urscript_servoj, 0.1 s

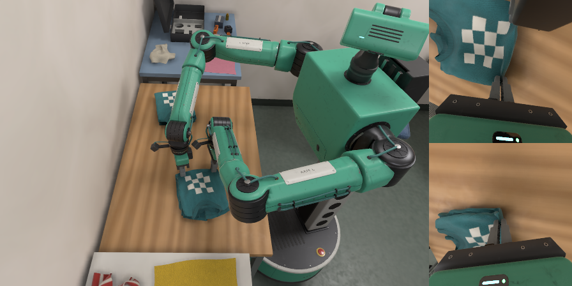R joints 91 27 -112 92 -84 60 62, 598 -74 40, -2 17 -98, 0 -98 -17, 5. L joints 85 3 -106 99 77 -86 98, 471 -66 41, 12 18 -98, -1 -98 -18, 4. Torso joints 627. Base. Camera 684 582 999, -20 -62 -76, -97 25 5
servoj([1.5839, 0.4657, -1.9544, 1.6083, -1.4730, 1.0439, 1.0901]) # right
rq_move(244) # right
servoj([1.4890, 0.0555, -1.8566, 1.7301, 1.3382, -1.4945, 1.7052]) # left
rq_move(245) # left
set_torso([0.627])
set_base([0.000, 0.000, 0.0000])

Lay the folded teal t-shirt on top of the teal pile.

servoj([1.5876, 0.4971, -1.9538, 1.6037, -1.4671, 1.0532, 1.0532]) # right
rq_move(255) # right
servoj([1.4840, 0.0169, -1.8453, 1.6760, 1.3431, -1.4961, 1.6878]) # left
rq_move(242) # left
set_base([0.000, 0.000, -0.0002])
